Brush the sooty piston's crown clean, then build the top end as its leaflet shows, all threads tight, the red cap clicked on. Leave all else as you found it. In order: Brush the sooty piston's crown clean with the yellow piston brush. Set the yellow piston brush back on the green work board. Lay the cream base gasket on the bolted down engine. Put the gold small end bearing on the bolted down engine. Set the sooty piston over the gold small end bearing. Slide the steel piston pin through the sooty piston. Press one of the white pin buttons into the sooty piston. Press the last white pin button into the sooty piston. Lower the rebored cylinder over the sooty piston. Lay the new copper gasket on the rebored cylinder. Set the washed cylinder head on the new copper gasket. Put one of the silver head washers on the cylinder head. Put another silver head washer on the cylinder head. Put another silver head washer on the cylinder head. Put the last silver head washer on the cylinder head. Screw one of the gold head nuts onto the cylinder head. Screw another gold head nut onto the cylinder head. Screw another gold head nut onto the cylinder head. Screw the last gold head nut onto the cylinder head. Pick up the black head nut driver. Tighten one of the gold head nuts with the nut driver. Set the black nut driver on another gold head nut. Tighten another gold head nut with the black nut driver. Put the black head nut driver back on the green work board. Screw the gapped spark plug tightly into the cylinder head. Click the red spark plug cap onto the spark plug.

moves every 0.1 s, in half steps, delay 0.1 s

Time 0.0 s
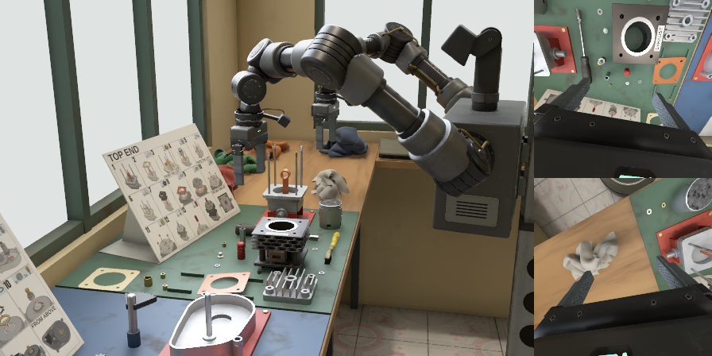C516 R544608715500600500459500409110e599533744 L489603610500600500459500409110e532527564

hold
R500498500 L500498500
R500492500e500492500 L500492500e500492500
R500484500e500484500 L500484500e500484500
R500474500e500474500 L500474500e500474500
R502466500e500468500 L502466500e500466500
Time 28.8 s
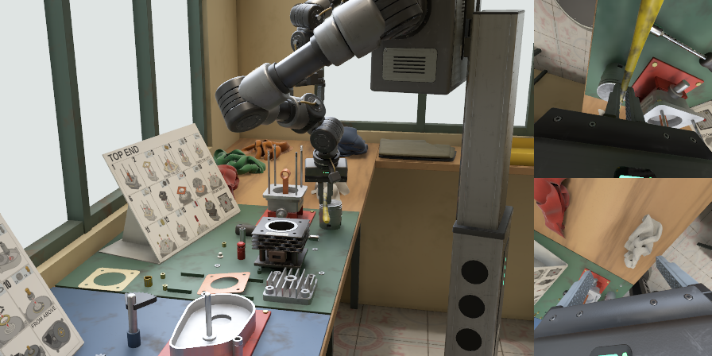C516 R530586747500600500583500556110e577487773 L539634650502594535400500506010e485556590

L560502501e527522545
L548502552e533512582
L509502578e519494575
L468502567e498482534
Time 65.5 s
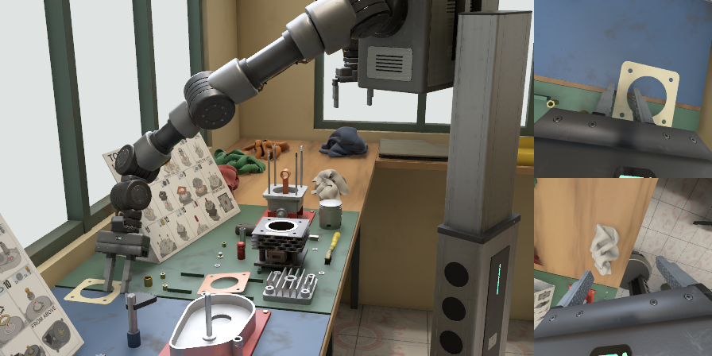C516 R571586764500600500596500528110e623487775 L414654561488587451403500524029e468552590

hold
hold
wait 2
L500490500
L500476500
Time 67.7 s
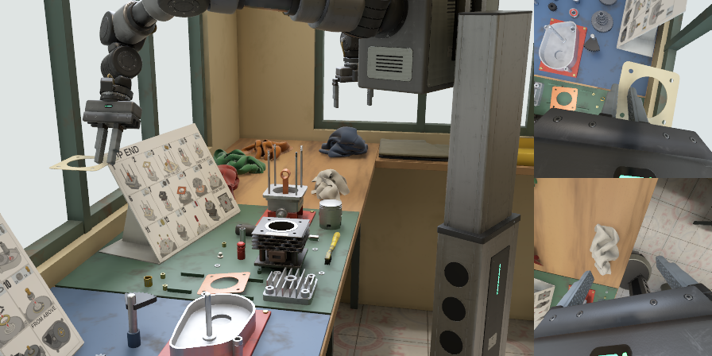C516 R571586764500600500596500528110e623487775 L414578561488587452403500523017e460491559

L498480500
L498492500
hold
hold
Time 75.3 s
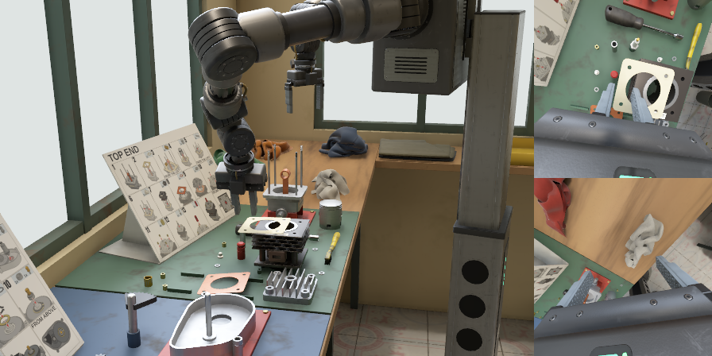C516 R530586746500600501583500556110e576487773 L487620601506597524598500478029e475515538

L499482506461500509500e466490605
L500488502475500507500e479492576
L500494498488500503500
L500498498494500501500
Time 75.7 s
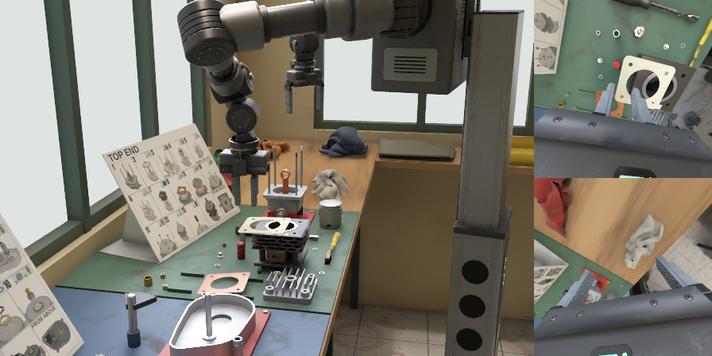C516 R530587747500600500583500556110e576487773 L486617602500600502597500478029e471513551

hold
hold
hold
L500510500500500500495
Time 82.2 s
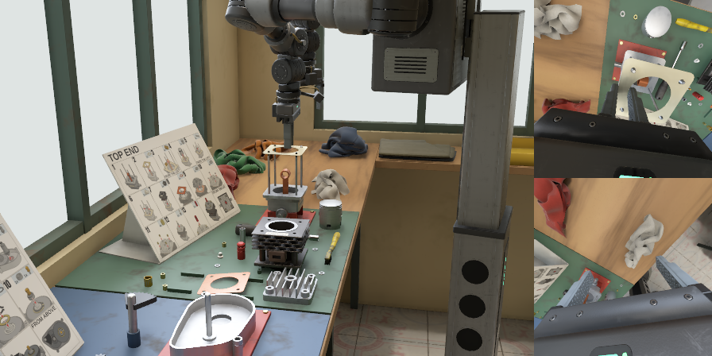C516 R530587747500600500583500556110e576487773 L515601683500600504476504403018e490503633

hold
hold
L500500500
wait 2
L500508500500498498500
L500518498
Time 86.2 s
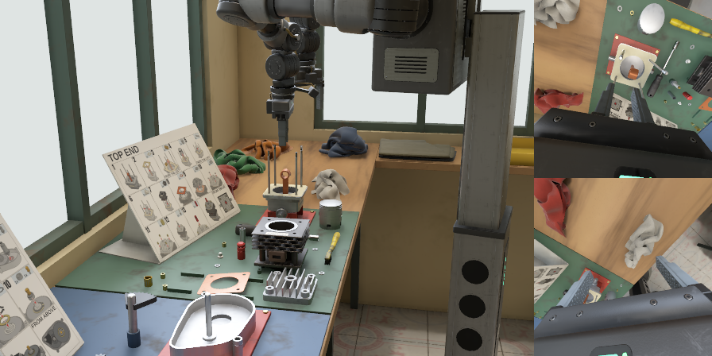C516 R530587747500600500583500556110e576487773 L507597673501600504490504401030e482499622

L422504396498458498500
L424514396498458498500
L425522399498460500500
L427532403498462500500e468516398
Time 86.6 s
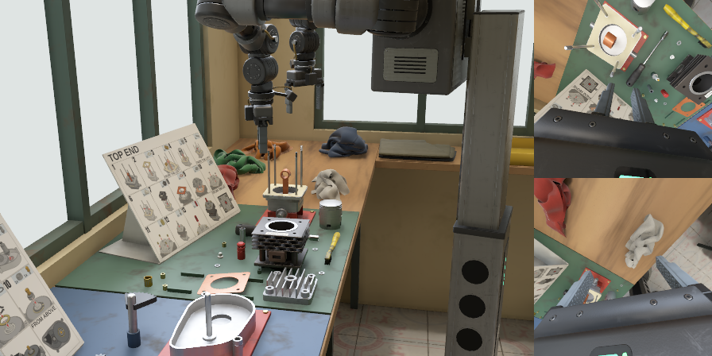C516 R529587746500600500583500556110e576487773 L495598655501600504514503401030e474500606

L427540405498462500500e475518404
L425544403498460500500
L427544405498460500500
L427548403498460500500
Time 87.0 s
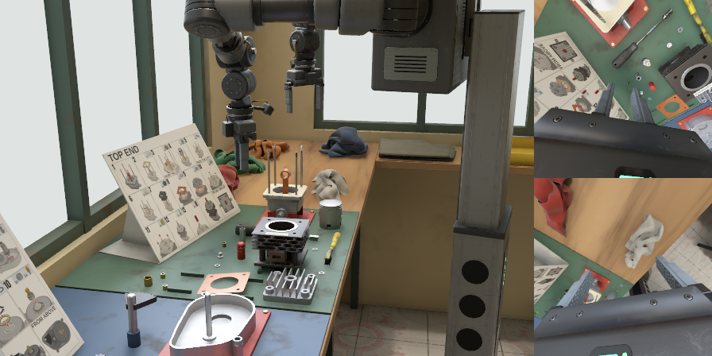C516 R530586747500600500583500556110e576486773 L481605638500600503538502408030e469503587

L429546405500462500500
L427546403500462500500
L427544405500462500500
L429544405498462500500
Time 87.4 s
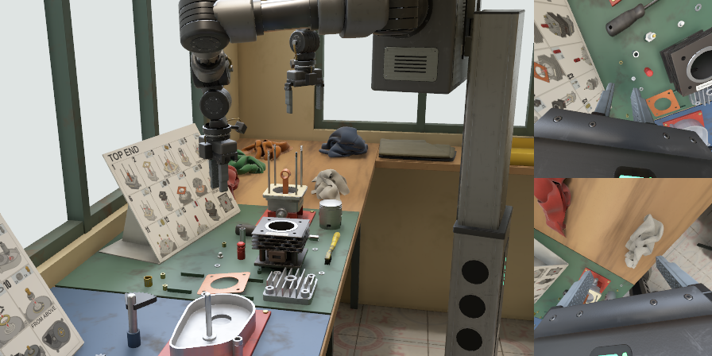C516 R530587747500600500583500556110e575487773 L465616617500600502563501422030e469511566

L429544405498462500500
L429546403498460500500
L427546405500462502500
L429546405500462502500
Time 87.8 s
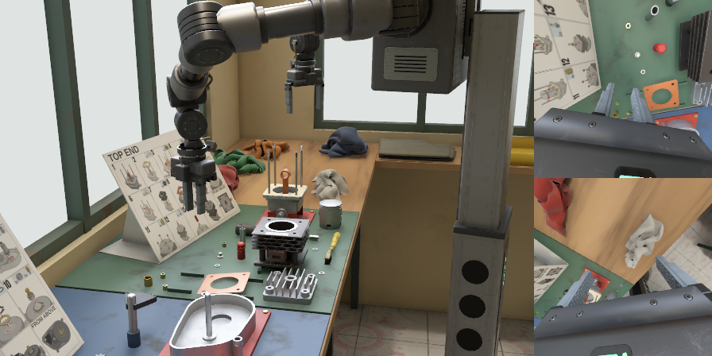C516 R530587747500600500583500556110e575487773 L452624599501600501580500441030e471516555

L427544405500462502500
L429544405498460500500
L432542409498462500500
L439538420498468500500
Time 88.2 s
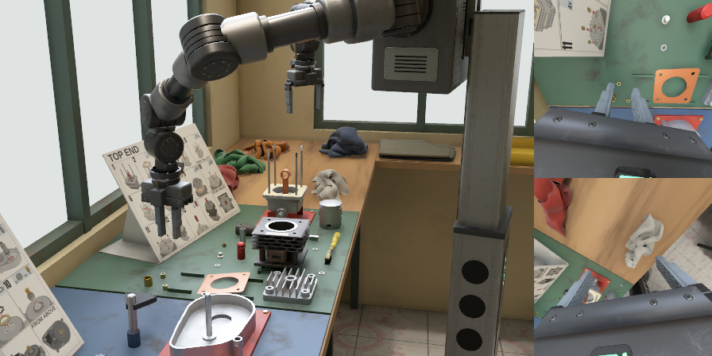C516 R530586746500600500583500556110e575487773 L440632584500600501592500460030e472520550

L449530434500474502500
L465522454500482502500
L479514469500488502500
L489506487500494500500
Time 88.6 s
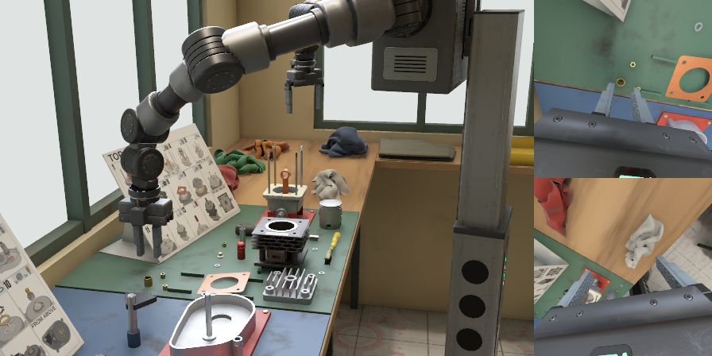C516 R530586746500600500583500556110e575487773 L431637571500600500597500475030e474527551

hold
hold
hold
L500508500
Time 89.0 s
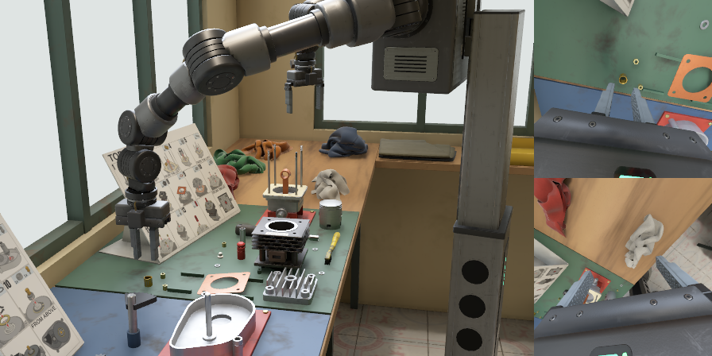C516 R530587747500600500583500556110e575487773 L431638571500600500597500477030e474527551

L500518500
L500534500
L500546500498500502500
L500550498
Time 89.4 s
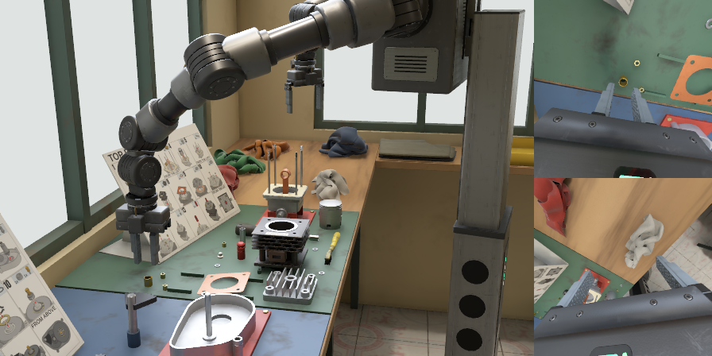C516 R530586746500600500583500556110e575487773 L431643571500600500597500477030e474532554

L500546500
L500534498
L502526500
L500514500
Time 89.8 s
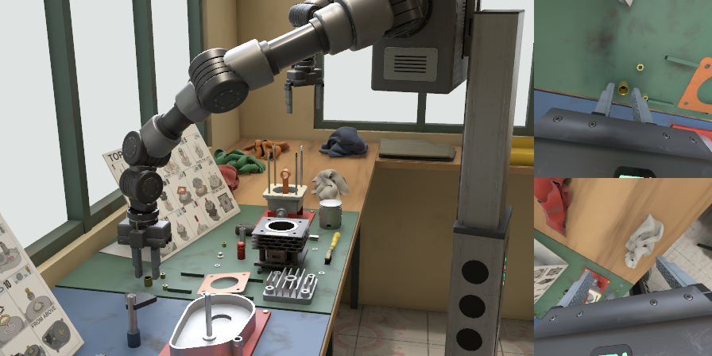C516 R530587747500600500583500556110e575487773 L431650571500600500597500477030e476537558

hold
L500500500
L500500500500500500486
hold
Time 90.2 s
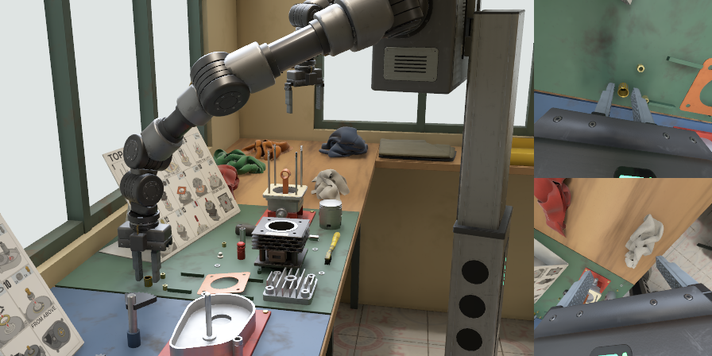C516 R530587747500600500583500556110e575487773 L431651571500600499597500477030e476539560

L500500500
hold
L502500498500500500497
hold
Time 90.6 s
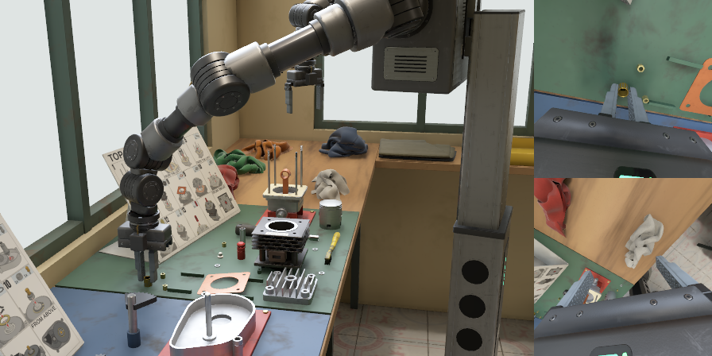C516 R530587747500600500583500556110e575487773 L431651571500600500597500476018e476539560

L500500500
hold
hold
hold
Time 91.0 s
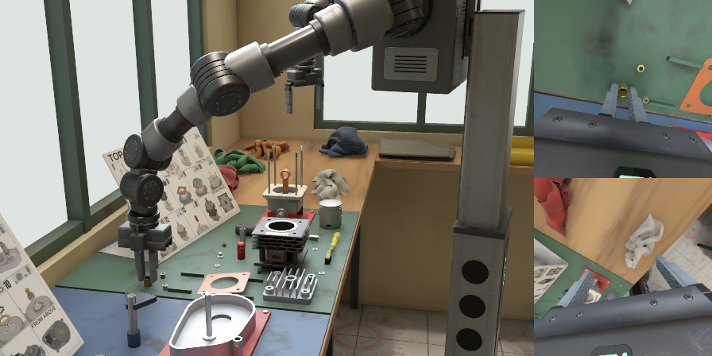C516 R530587746500600500583500556110e575487773 L431651571500600500597500476018e476539560

L500490500
L504482502502500500500
L516472518510500497500
L536470538521500494500
L557466563533500492500
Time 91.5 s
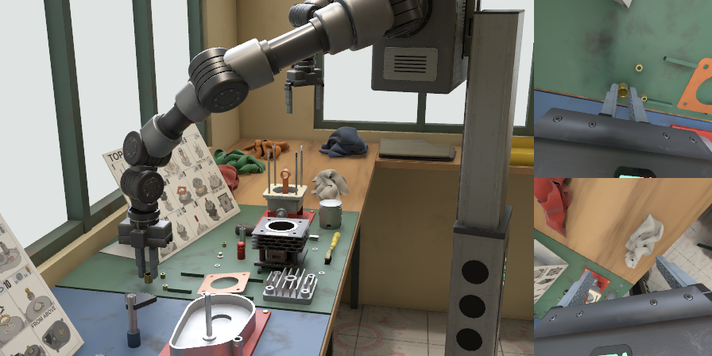C516 R530587747500600500583500556110e575487773 L432649572500600501597500476018e476536556

L573466579541500491500
L584464590548500489500
L588462595550500488500
L590462595550500486500
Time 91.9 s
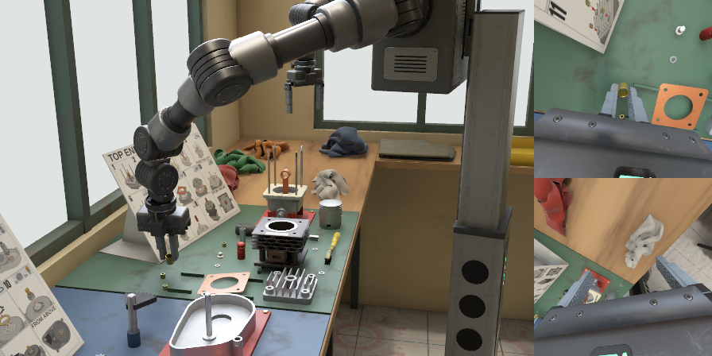C516 R530587746500600500583500556110e575487773 L444642585505597525597501477018e478531542

L589458599552500486500
L588460595550500486500e525516457
L588458595552500486500e527522463
L590458595552500488500e526530471
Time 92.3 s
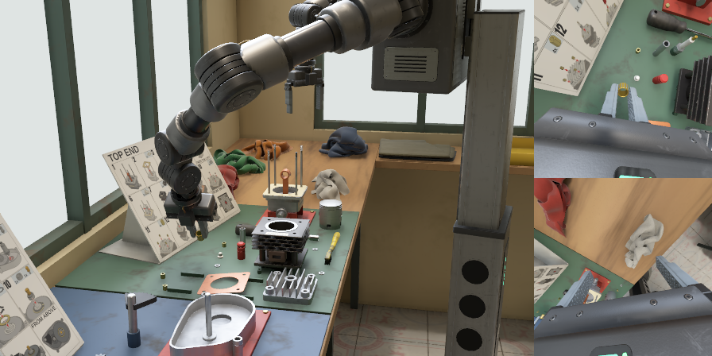C516 R530587746500600500583500556110e575487773 L460635603512583554597500477018e483533532

L592458595552500488500
L590458595552500488500
L588458591552500486500
L588458591552500486500
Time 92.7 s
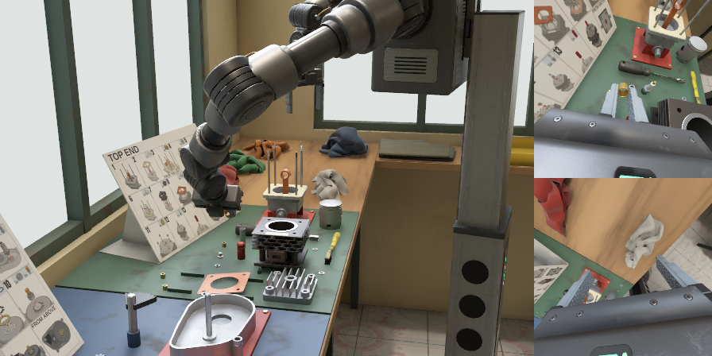C516 R530586746500600500583500556110e576487773 L476627621518561577597501477018e488539527

L588458589552500488500
L588458589552500488500
L587458587552500488500
L583460584550500488500
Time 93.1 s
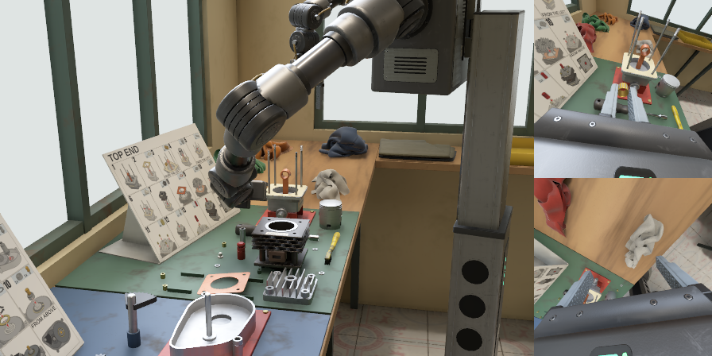C516 R530586746500600500583500556110e576487773 L494618640522527594597500477018e495555531

L578470578546500489500
L556502559531500492500
L532530540517500496500
L514534536
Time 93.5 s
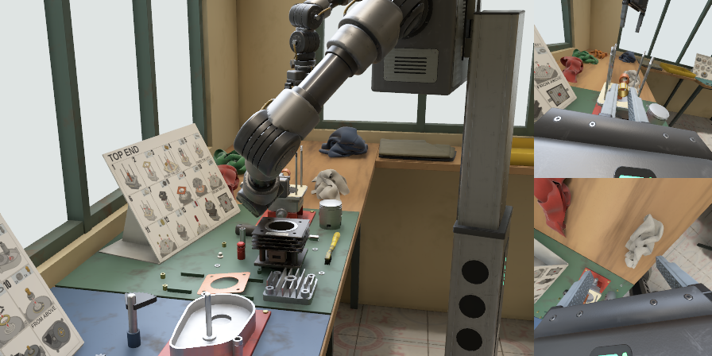C516 R530587747500600500583500556110e576487773 L506614652524503597597500476018e500566537

L511518542
L509504539
L506502531
L504500517
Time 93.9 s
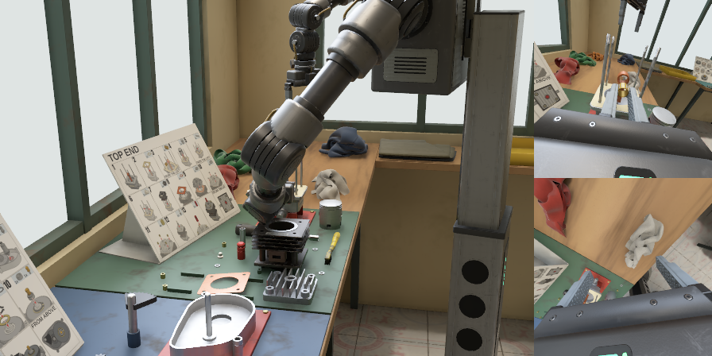C516 R530587746500600500583500556110e576487773 L509618660524500597597500476018e502572546

hold
hold
hold
L500500500
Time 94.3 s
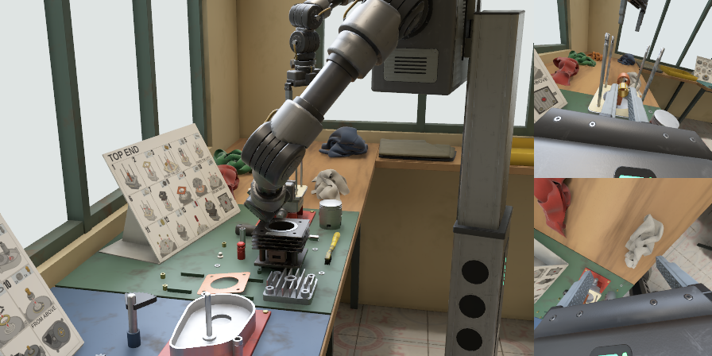C516 R530587746500600500583500556110e576487773 L509618661523500597597500477018e502572546

L502500504
L505498513
L506498517
L506496519
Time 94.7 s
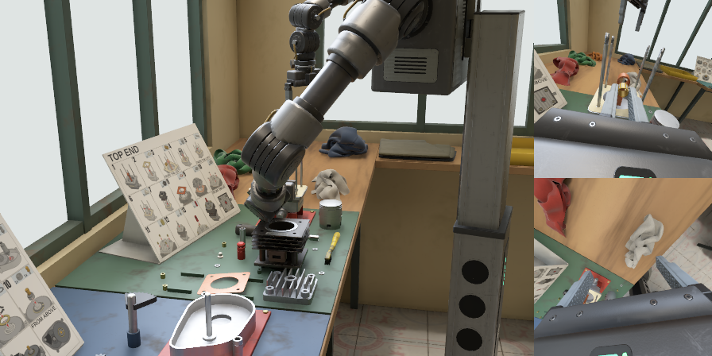C516 R530587747500600500583500556110e576487773 L510618662523500597597500477018e502572547

L504498515
hold
hold
L500500500
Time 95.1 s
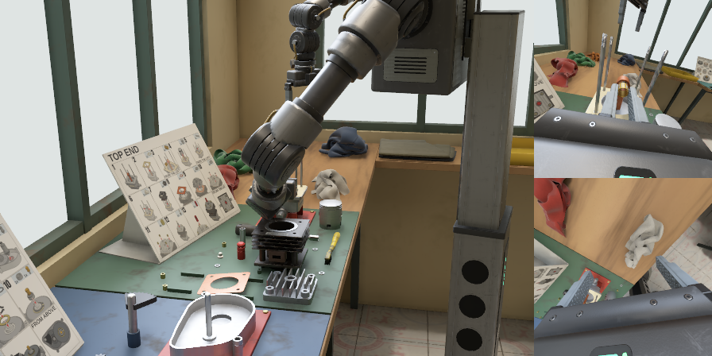C516 R530587746500600500583500556110e576487773 L510618665523500597597500477018e502573549

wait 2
L502500504
L503500508
L505500513
L503498512500498500500
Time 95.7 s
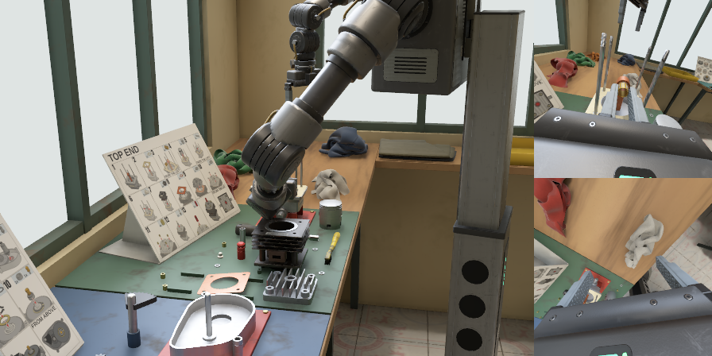C516 R530587746500600500583500556110e576487773 L511618666524500597597500476018e502573550

L503498510
L503500510
L503500508
L501500506
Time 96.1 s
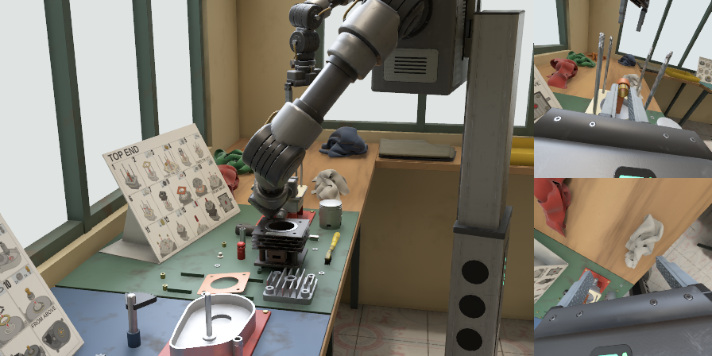C516 R530587747500600500583500556110e576487773 L511618668523500597597500477018e503574551

L502500504
hold
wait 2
L500500500500500500506
hold
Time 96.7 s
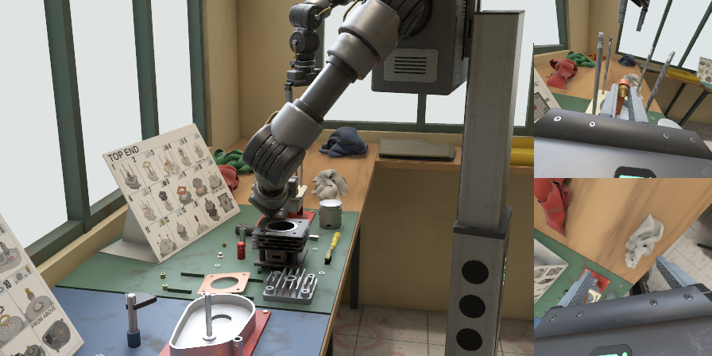C516 R530587747500600500583500556110e576487773 L511618669523500597597500477018e503574552

hold
hold
L500500496
L499500492
L498500486
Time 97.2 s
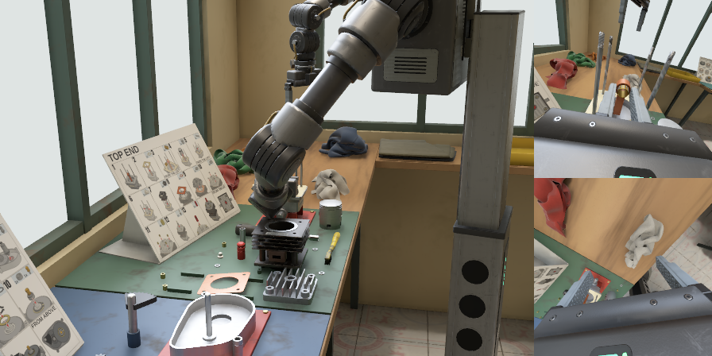C516 R530587747500600500583500556110e576487773 L511618669523500597597500477024e503574552

L496498483
L497498488
L499500494
hold
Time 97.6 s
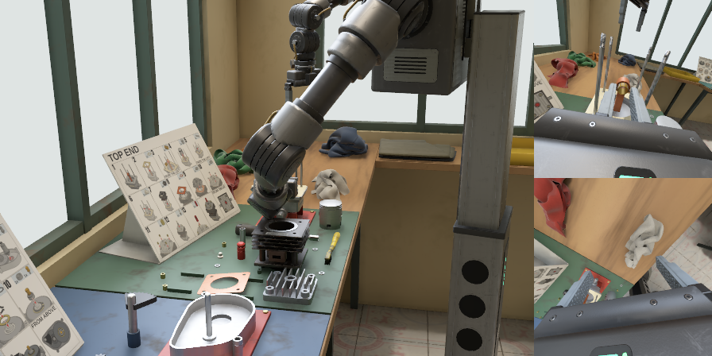C516 R530587746500600500583500556110e576487773 L511618666523500597597500477024e503573549

L500500500500500500488
hold
hold
hold
hold
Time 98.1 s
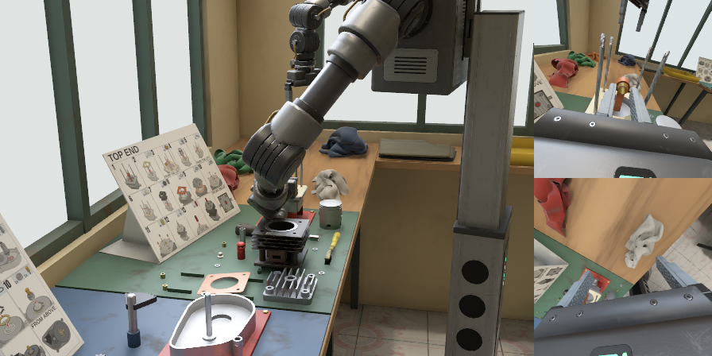C516 R530587746500600500583500556110e576487773 L511618666523500597597500477024e503573549

hold
hold
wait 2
L502500502
L502500504
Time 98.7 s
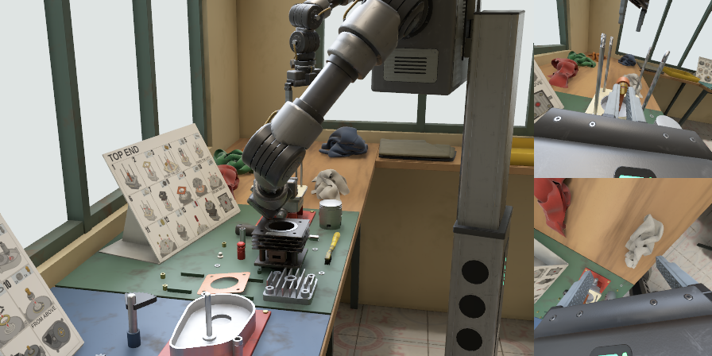C516 R530587747500600500583500556110e576487773 L511618666523500597597500477012e503573549

L501500508
L503500508
L503500510
L503500510
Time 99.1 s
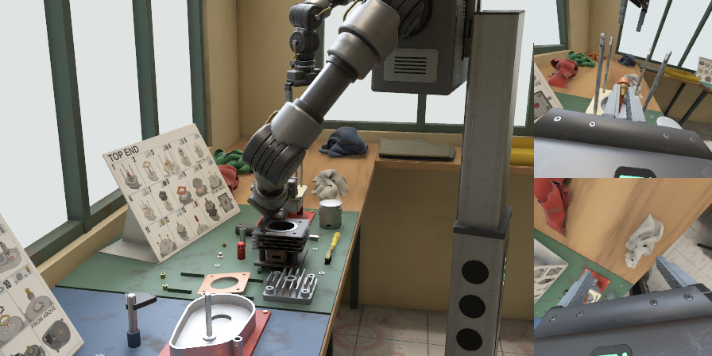C516 R530587747500600500583500556110e576487773 L511618668523500597597500477012e503574551

L503500508
L501500506
L502500504
hold
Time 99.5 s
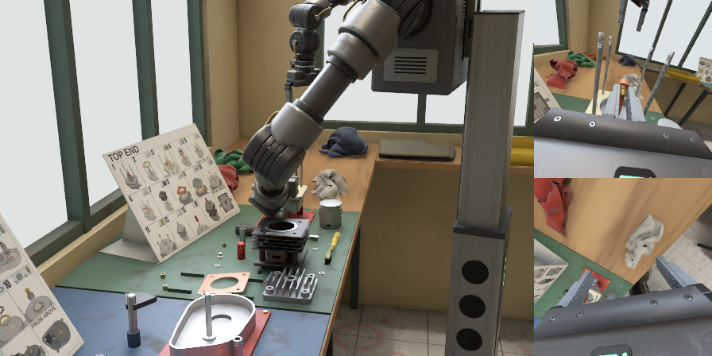C516 R530587747500600500583500556110e576487773 L511618669523500597597500477012e503574552

hold
hold
hold
hold
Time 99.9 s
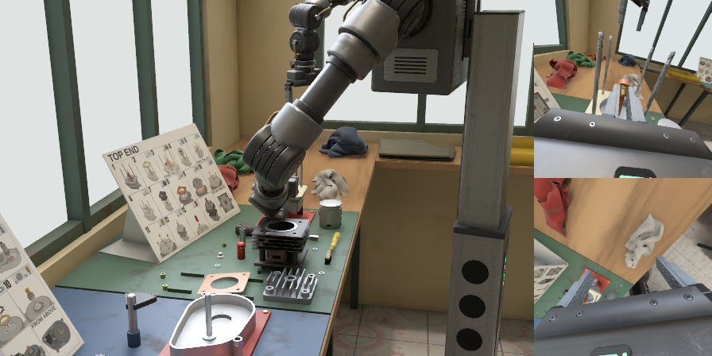C516 R530586746500600500583500556110e576487773 L511618669523500597597500477012e503574552

hold
R505502495500500500467 L499500492
R508506487 L495500477
R517514472 L489500454
R523522456 L485496438
